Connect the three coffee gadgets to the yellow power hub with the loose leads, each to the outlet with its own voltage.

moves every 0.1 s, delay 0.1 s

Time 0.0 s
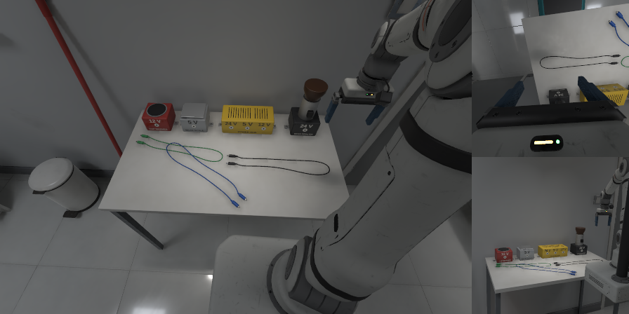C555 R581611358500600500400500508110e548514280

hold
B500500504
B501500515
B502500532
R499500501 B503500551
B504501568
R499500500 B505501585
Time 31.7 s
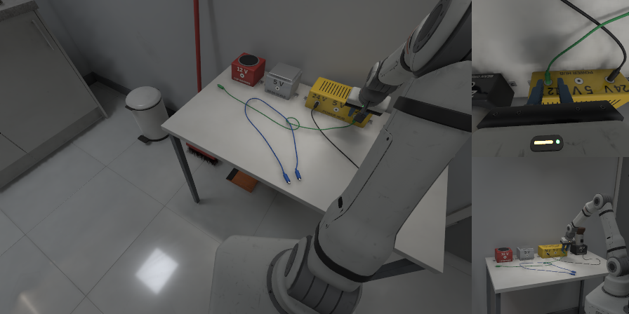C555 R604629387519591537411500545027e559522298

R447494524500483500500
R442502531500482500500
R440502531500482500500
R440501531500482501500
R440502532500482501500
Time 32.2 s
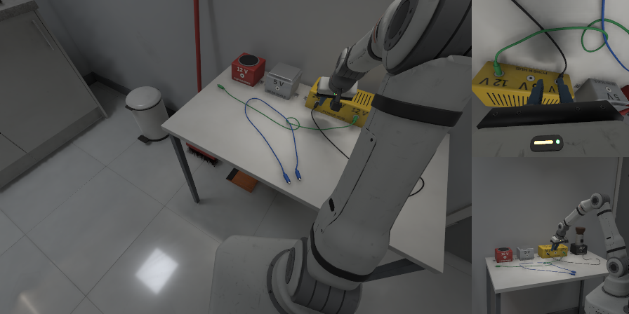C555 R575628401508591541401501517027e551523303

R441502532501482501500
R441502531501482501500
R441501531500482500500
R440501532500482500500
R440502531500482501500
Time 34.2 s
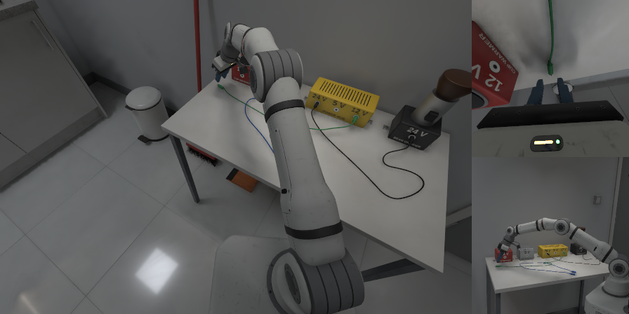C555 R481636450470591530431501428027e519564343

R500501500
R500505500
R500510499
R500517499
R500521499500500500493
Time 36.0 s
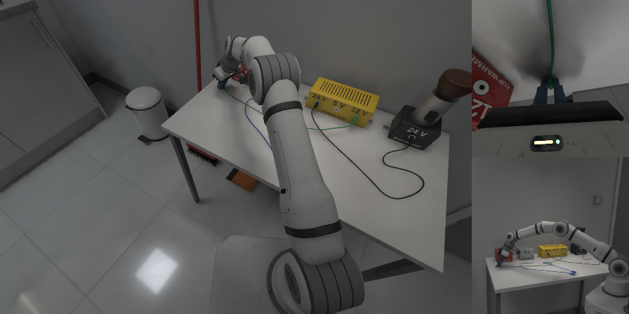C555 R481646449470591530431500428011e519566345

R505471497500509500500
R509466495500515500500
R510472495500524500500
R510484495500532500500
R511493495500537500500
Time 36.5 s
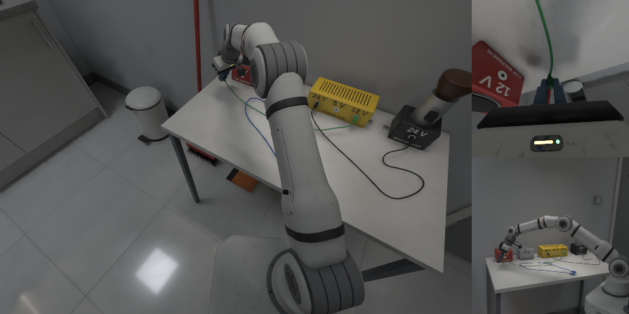C555 R484633448479591537414500450011e518555338

R513495494500538500500
R514497494500538500500
R513500494500537500500
R513501496500537500500
R514502497500536500500
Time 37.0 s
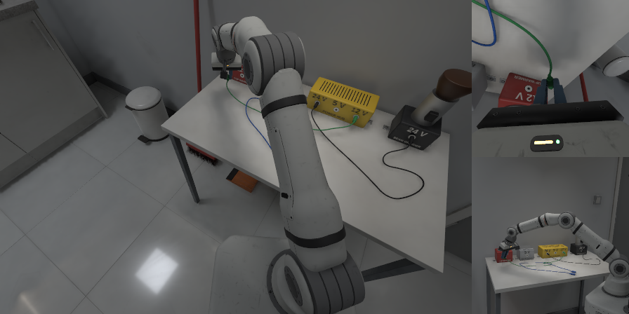C555 R491632445505591542401500513011e514553335

R516507502500530500500
R518512507500522500500
R516513511500514500500
R511512512500507500500
R505507508
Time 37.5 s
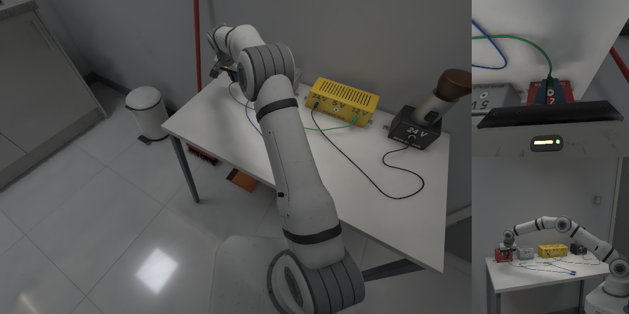C555 R499636447522591536414500552011e513562341

R502503503500501500500
hold
R500499499
hold
R501499500
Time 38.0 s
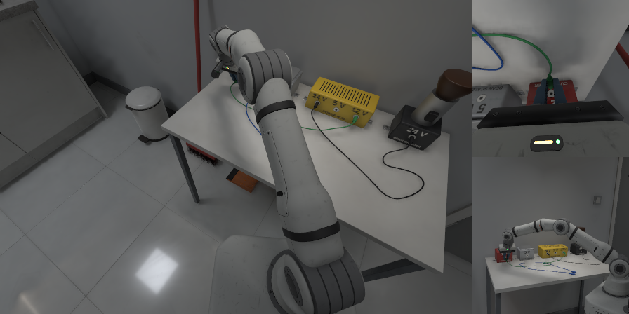C555 R499638449522591535415500553011e513563341

R502499502
R504498505
R505498507500501500500
R506499508
R506500508
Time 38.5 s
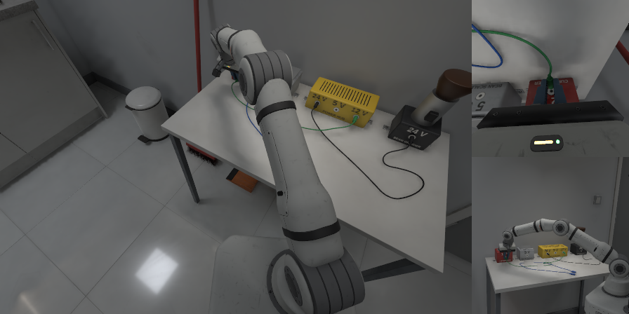C555 R501637451522591535416500554011e514566343

R505500507
R504500506
R505500507
R506500509
R507500509
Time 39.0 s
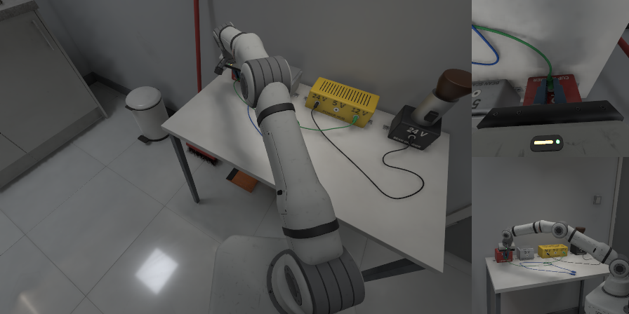C555 R503637454522591534416500554011e515570346

R507500509
hold
hold
R502500502
R501500499
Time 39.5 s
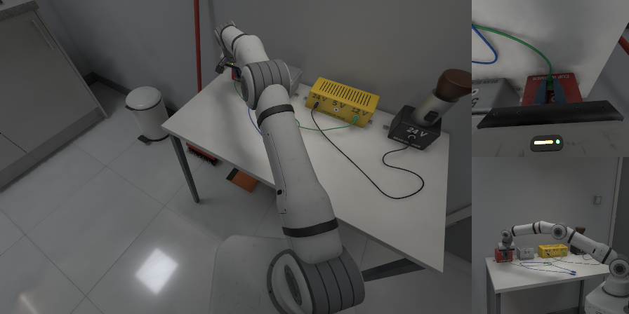C555 R503637455522592534416500554011e515570346

R500500498
hold
hold
R500499499500500500516
hold
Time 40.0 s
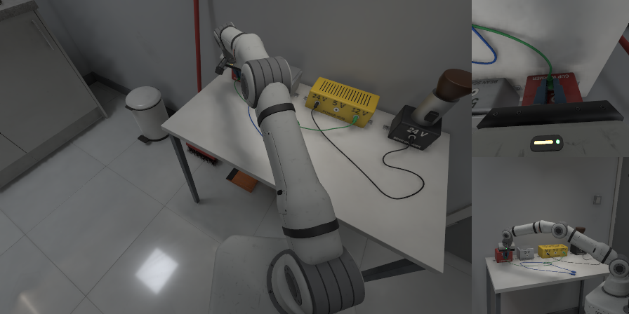C555 R503637454522591536415500553011e515569345

hold
R500500499
hold
hold
hold
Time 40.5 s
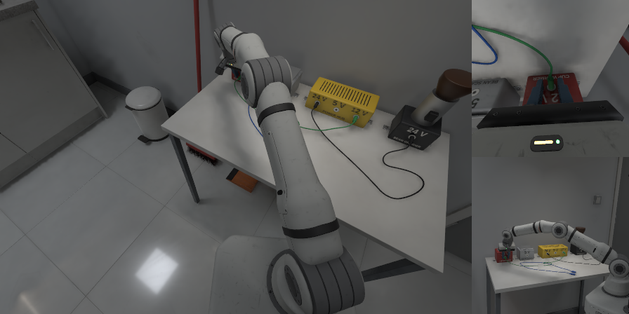C555 R503637454522591536415500553027e515568345

R498492497500502500500
R497484492500505500500
R499476479500512500500
R505475465500519500503
R516482449500527500500
R525493438500533500500
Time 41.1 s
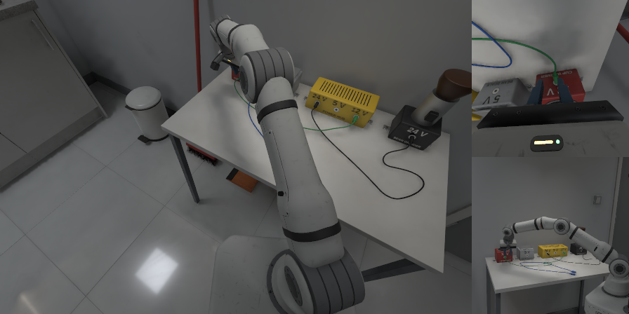C555 R504628444529591531428499569029e515555337

R530501432499536500500
R530502431499537500500
R530502431499537500500
R530502431499537499500
R529502430499537500500
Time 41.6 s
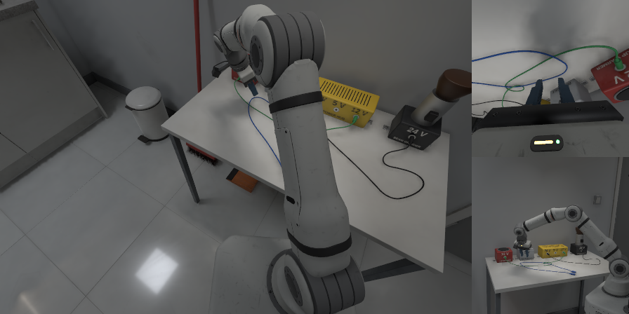C555 R519628410541591508482499598030e520537322

R529502430499537500500
R528501430499537500500
R527502431499537500500
R527502431499537500500
R527503431499537500500
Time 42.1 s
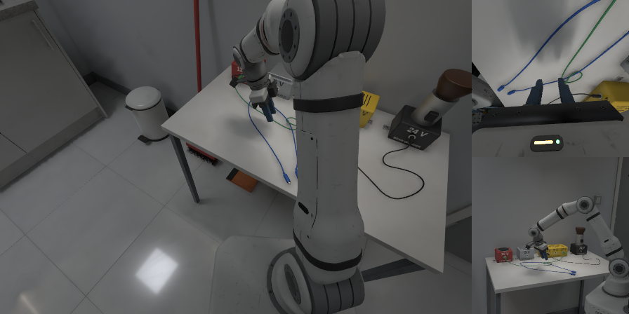C555 R533629375538591482544499590030e529525308

R526506432499536500500
R525509433499535500500
R523511438499532500500
R520512445500528500500
R515510460500521500500
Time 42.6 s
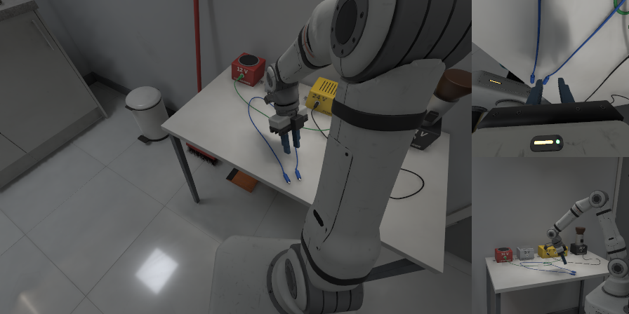C555 R545633342521591464587500549030e537518293

R509506474499514500500
R504503488
hold
hold
hold
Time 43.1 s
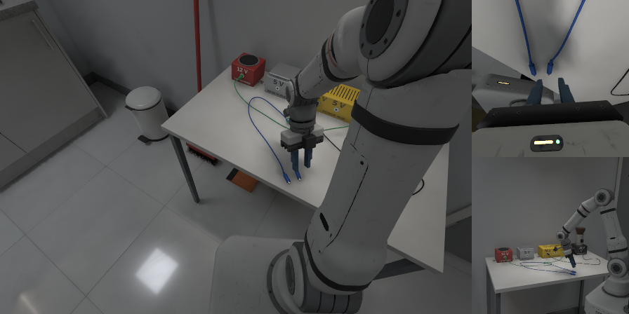C555 R549636333514591460594500534030e539517291

R500505500
R500511500
R500518500500501500500
R500522501501501500492
R500520500
R500514500500500500500
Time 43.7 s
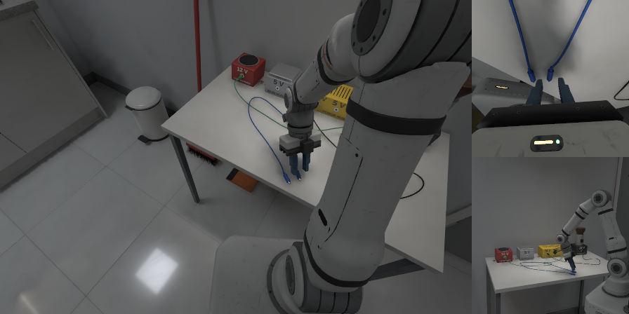C555 R549644333514591460594500533025e539519297

R500507500
hold
hold
R500500499500500500477
hold
hold
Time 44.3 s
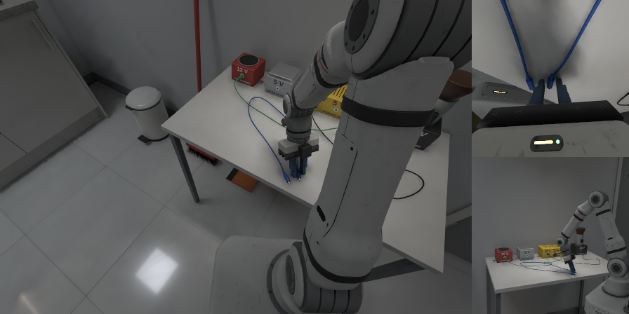C555 R549646333514591460594500533022e540520299

hold
hold
hold
hold
hold
R500493503500499500500
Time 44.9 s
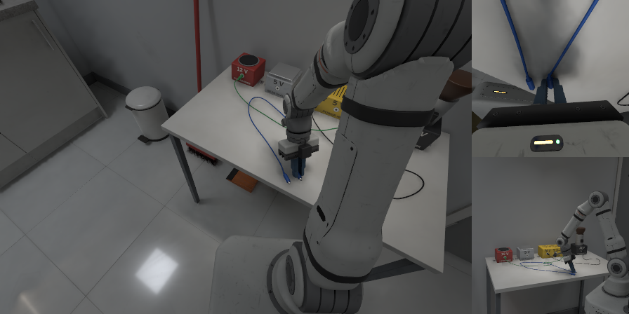C555 R549646333514591460594500533011e540520299

R499485506500497500500
R497473515500492500500
R496466523500487500500
R495470532500478500500
R496481537500470500500
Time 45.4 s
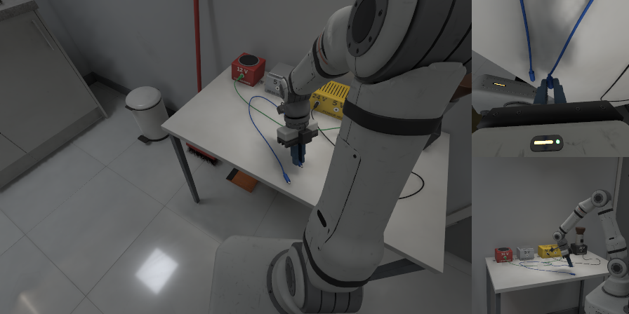C555 R547634342521591464587500550011e537518294

R494492543500466500500
R493497547500465500500
R492500549500465500500
R492500549500464500500
R492499549500464500500
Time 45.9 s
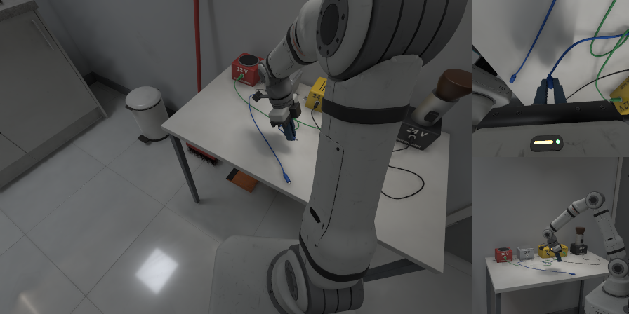C555 R544632365538591482542501591011e532522303

R491499549501465500500
R491500549501465500500
R491500549501465500500
R490499550500464500500
R489499550500464500500
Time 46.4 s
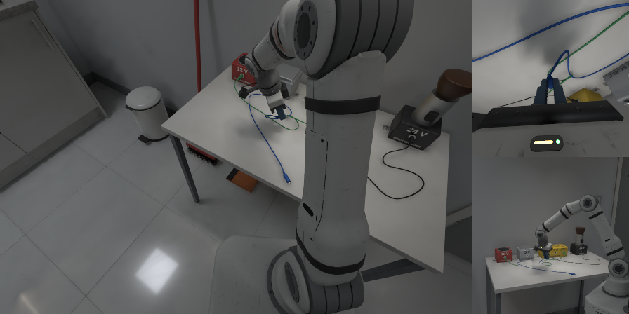C555 R539631390542591508480501598011e529526310

R489499549501465500500
R489500548501465501500
R490501546501466501500
R493504543500468501500
R499508539500474500500
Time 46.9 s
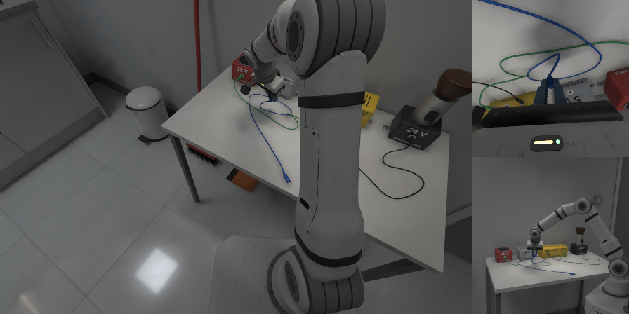C555 R534632414530591530428501569011e529532317

R505513533501481500500
R508514524501488501500
R508511516501493501500
R505506508
hold
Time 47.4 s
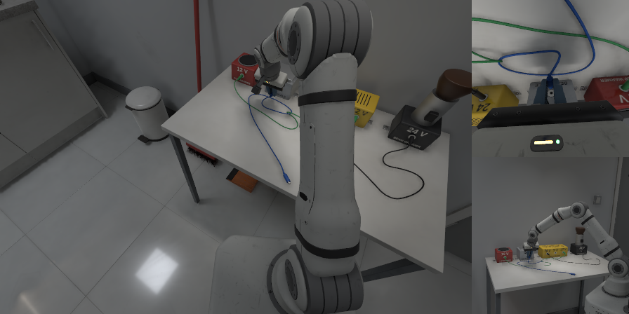C555 R536637426522591536415500553011e532537325

hold
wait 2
R502499502
R505499504499500500500
R507499507
R507500509
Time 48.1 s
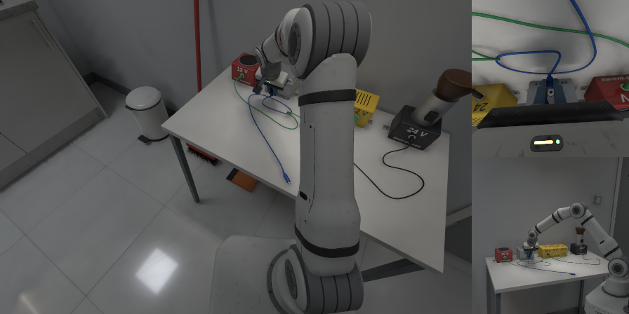C555 R538637427522591535415500553011e533538326

R505499509
R504500507
R504500506
R505500507
R505499508
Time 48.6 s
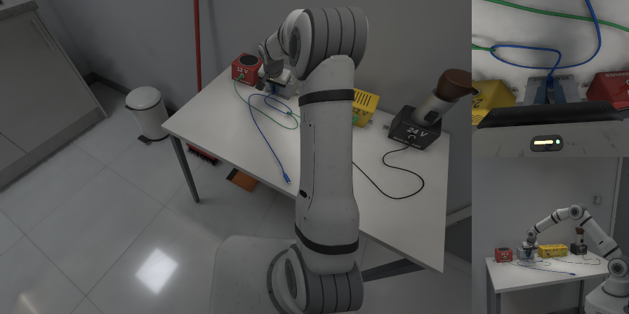C555 R540637431522591535415500553011e534541328

R506500509
hold
R504500506
hold
hold
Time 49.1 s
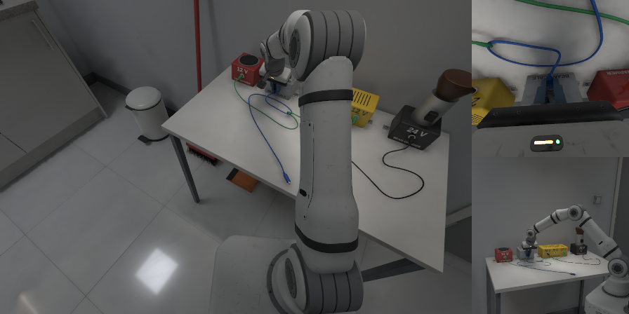C555 R541637432522592534415500553011e534542330

R502499502
R500499499
hold
hold
R500499499500500500517
hold
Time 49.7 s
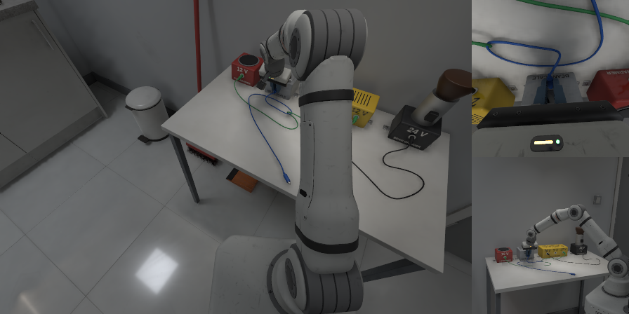C555 R541637432522591535415500553011e534541328

hold
hold
hold
hold
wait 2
R498494497500501500500
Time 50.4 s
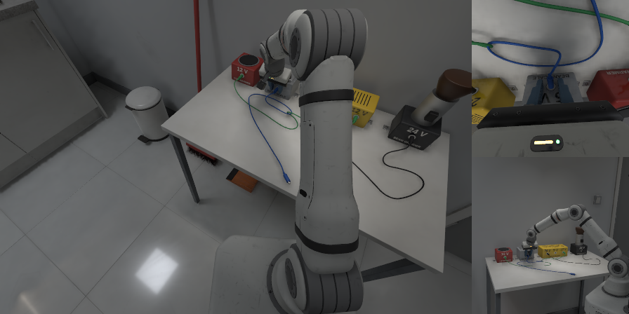C555 R541637431522591535415500553028e534541328

R497487493500503500500
R495477484500509500500
R495473475500515500500
R497480461500523500500
R501492450500530500500
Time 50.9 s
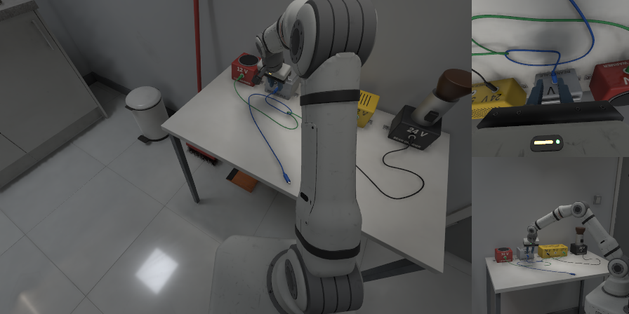C555 R539628421529591530428500569028e532534320

R503500445500534499500
R503502444500535499500
R502502443500535500500
R502502442499535500500
R502502442499535500500
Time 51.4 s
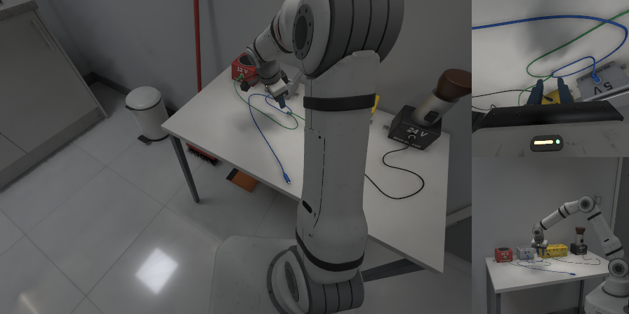C555 R540628393541591509480499598028e530526310

R501502442499535500500
R500502441499535500500
R500502441499535500500
R500503442500535500500
R499504443500535500500
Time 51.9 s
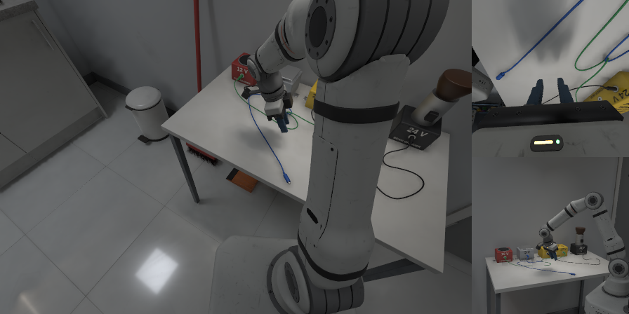C555 R540629363539591484540499592028e531521299

R498506442499535500500
R498509442499535501500
R498511445500532501500
R498512451500528500500
R498510464499520500500
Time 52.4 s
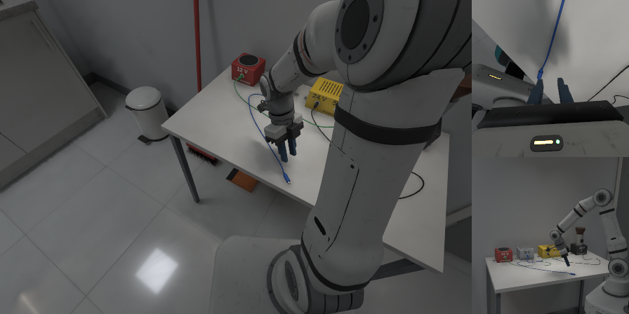C555 R539634336524591466583499556028e534516289

R499507478499513500500
R500503490
R500501497500502500500
hold
hold
R500505500
